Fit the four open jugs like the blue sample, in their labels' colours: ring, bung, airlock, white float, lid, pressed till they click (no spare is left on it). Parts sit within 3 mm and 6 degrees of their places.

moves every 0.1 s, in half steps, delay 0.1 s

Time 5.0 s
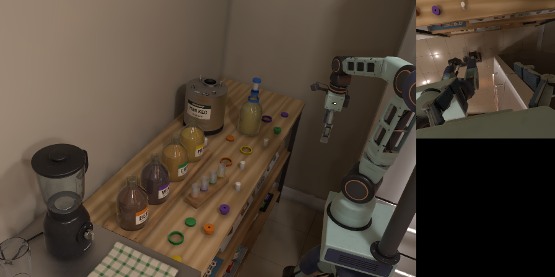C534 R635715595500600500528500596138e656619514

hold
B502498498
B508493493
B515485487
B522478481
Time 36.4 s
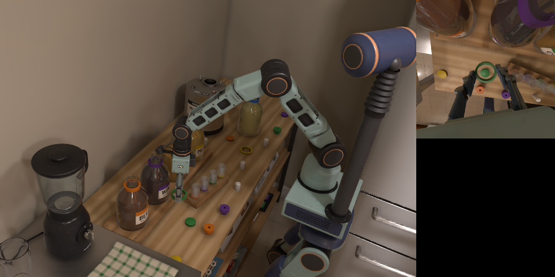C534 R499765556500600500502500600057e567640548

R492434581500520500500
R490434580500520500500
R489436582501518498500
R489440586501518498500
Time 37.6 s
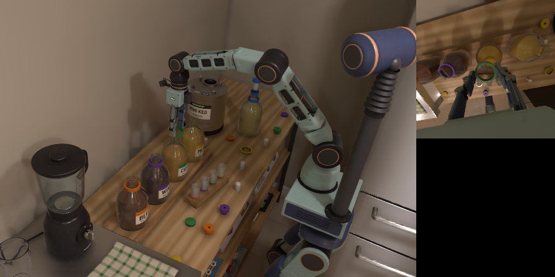C534 R492733611500600499539501592057e566642570

R497500510502500501500
hold
hold
hold
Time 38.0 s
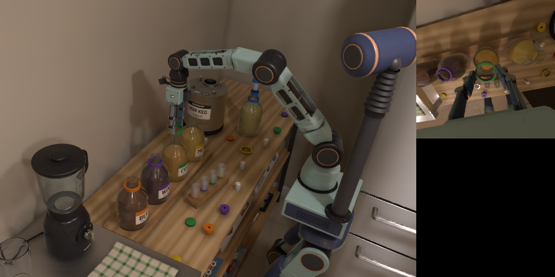C534 R491733615500600500539500592057e565643572

hold
hold
R502518501
R503538502
R502554501
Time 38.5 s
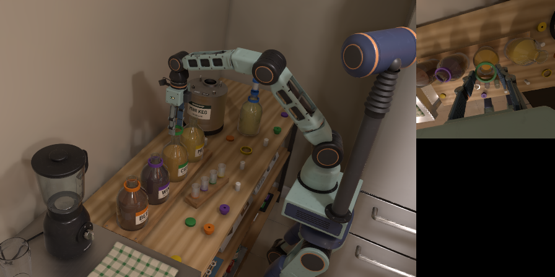C534 R492736615500600500539500592057e565643572

R500558500
R500550500
R501536498
R501520498
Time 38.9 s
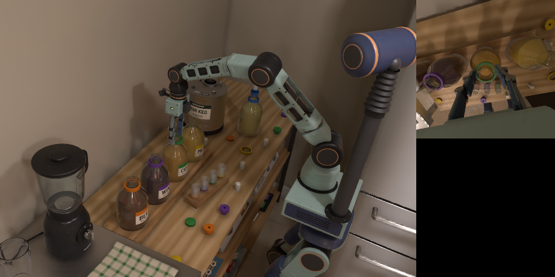C534 R492747615500600500539500592057e562646572

R500508500
hold
R500500500500500500519
hold
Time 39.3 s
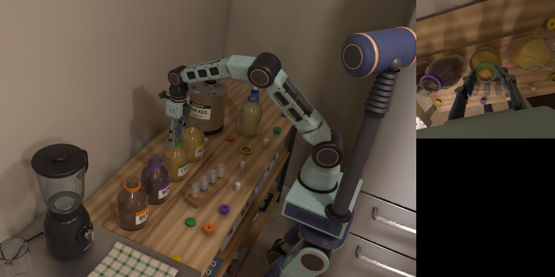C534 R492749615500600500539500592058e562647573

hold
hold
hold
hold
R506484497
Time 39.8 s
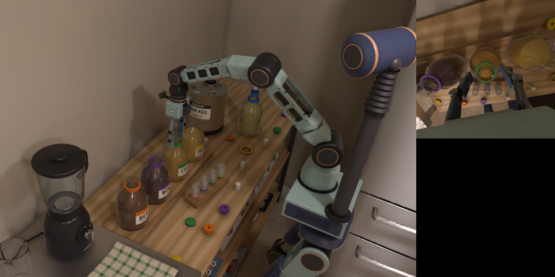C534 R492749615500600500539500592076e562647573

R516470493500502500500e516480484
R541470489500506500500
R567486489500512500500
R587504502500518500500
